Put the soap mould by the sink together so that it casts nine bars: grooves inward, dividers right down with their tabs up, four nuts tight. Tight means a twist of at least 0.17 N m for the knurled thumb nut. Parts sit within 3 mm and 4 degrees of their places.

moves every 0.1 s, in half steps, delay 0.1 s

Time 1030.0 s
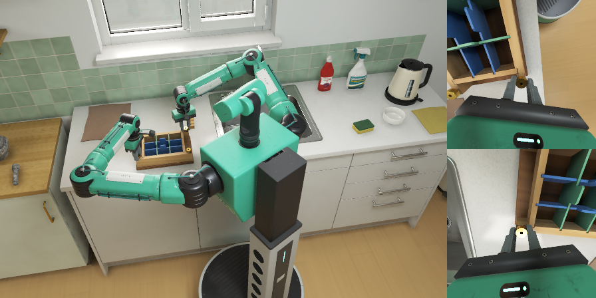C544 R445833633500600501406500467024e532748652 L393834585500600499469500405023e369773494

R502496500500610502500 L504496499500612498500e501500506
R502496500502612502500 L504496499500612498500
R502496500502604502500 L502496498500604498500
R502496500500566500500 L502496498500566500500
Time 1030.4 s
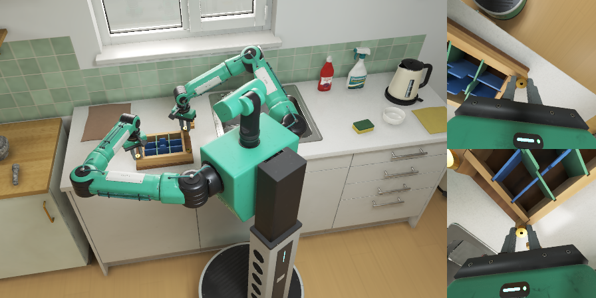C544 R445833633500600501411499545024e530743650 L393834585500600499410500457023e369773495

R502496500500524500500 L502496498500524500500
hold
hold
R504496501502500500510 L502496498500500500510
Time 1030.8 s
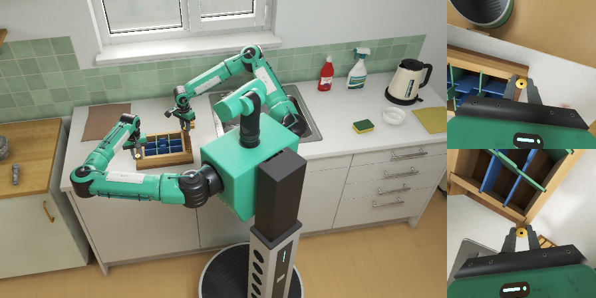C544 R445833633500600500421500561024e530742649 L393834585500600499403500475023e369774494

R504496501502500500508 L502496498500500500509
hold
hold
R502500498500492500500e496506499 L504498501500492500500e501494506
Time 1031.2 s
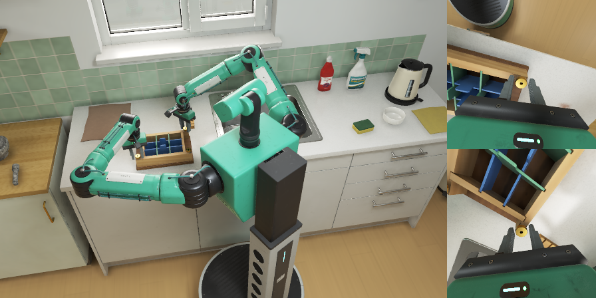C544 R445832633500600501421499562032e530741649 L393834585500600499403500475032e369773494

R502500498500456500500e499514504 L504498501500456500500e501494506
R502498498498414500500 L502498498500414500500
R502498498498394500500 L502498498500394500500
R502498498500390500500e502524509 L502498498500390502500e501500506
